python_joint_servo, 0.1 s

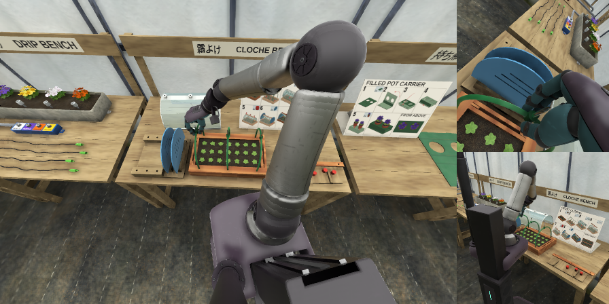R joints 20 29 34 108 36 39 -94, 470 180 213, -1 5 -100, 22 97 5, 9, tips 15 34 125, 24 58 126, 7 58 126, -10 41 60, -22 40 55. Torso joints 737. Base. Camera 8 140 787, 50 -11 -86, -21 -98 0
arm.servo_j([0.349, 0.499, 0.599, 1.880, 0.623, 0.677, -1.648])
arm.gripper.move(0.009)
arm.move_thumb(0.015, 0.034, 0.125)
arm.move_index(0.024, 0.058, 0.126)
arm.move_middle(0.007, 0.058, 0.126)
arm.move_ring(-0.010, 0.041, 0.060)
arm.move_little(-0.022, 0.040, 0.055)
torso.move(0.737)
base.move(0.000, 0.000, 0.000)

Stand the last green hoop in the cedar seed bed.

arm.servo_j([0.347, 0.542, 0.602, 1.891, 0.626, 0.633, -1.677])
arm.gripper.move(0.000)
arm.move_thumb(0.015, 0.041, 0.123)
arm.move_index(0.023, 0.055, 0.125)
arm.move_middle(0.006, 0.054, 0.125)
arm.move_little(-0.021, 0.040, 0.055)
